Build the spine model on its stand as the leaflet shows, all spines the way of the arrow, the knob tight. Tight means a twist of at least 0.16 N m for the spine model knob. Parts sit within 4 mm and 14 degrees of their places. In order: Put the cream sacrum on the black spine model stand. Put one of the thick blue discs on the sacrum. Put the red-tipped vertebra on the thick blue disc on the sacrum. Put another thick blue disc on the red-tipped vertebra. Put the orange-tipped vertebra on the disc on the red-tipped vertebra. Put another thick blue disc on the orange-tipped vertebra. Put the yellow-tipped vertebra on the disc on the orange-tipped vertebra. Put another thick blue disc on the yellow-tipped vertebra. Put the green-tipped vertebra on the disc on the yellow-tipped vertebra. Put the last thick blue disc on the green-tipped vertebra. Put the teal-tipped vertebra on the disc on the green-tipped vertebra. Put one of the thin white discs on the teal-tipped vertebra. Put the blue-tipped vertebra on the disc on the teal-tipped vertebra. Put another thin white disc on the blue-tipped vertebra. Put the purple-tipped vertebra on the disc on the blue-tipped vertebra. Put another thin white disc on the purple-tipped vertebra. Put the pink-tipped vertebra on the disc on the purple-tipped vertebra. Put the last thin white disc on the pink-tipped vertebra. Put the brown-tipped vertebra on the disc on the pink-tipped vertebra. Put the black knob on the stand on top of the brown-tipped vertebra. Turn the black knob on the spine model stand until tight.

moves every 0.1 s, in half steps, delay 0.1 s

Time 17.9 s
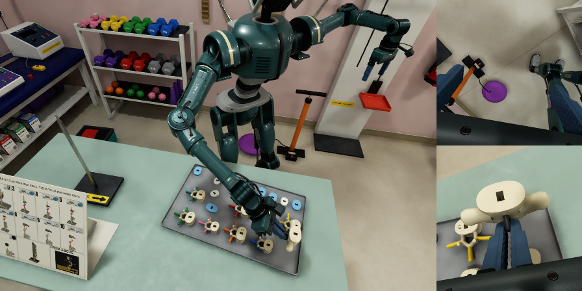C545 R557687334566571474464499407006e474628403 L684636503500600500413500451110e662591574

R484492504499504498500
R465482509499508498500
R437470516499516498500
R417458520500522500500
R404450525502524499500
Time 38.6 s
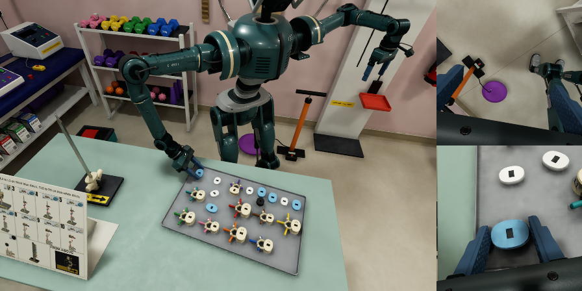C545 R486709414568571481474499404048e433597434 L683636503500600500413500451110e662591574

hold
R500498500500500500495
R500484500
R500466500
R500450500
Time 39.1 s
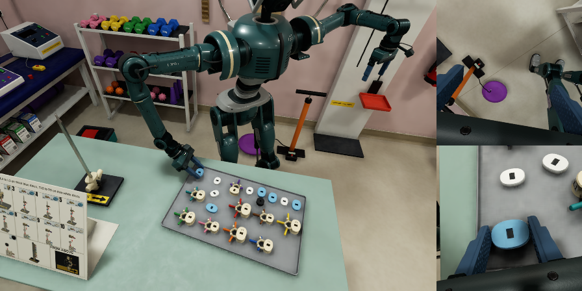C545 R486705414568571480474499404047e433593435 L683636503500600500413500451110e662591574

R500442500
R500446500e503452516
R500460500e502462514
R502478499e501480508
Re501492502
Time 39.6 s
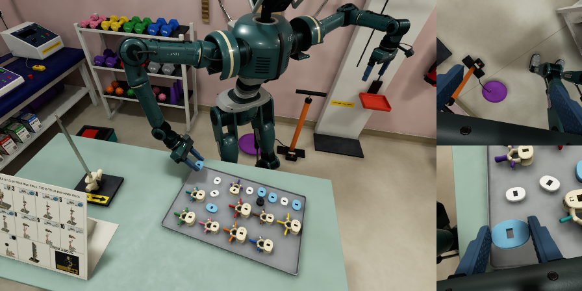C545 R486694414568571480474499404047e434582438 L684636503500600500413500451110e662591574

hold
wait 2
R495502493500502500500
R488502481500506500500
R478504468500512500500
R467506453500518500500
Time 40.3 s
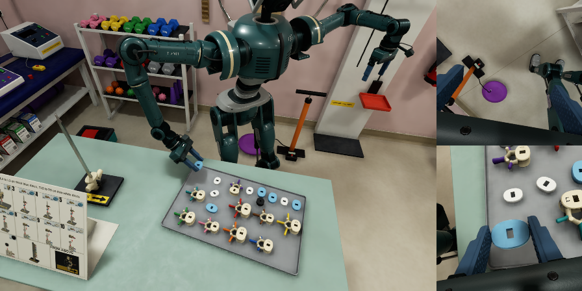C545 R485694413567571479472499404047e434583438 L684636503500600500413500451110e662591574

R457504435500526500500e494508507
R440498415500536500500e492508512
R424490402500546500500e492502517
R417482401500550500500e491500519
R417474407499550503500e490496524
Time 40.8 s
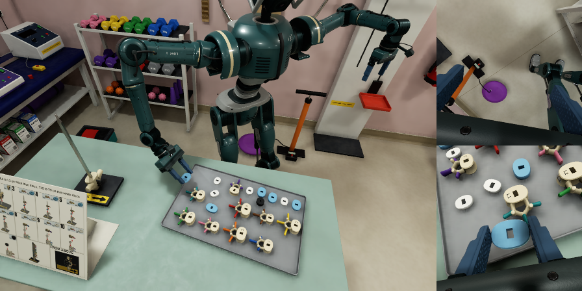C545 R469693392558571459443499418047e432584441 L683636503500600500413500451110e662591574

R415464412498552501500e489492531
R407452413500560500500e488492538
R393436413500570500500e487486547
R382422417500580500500e489484550
R383414434500580500500e491480551
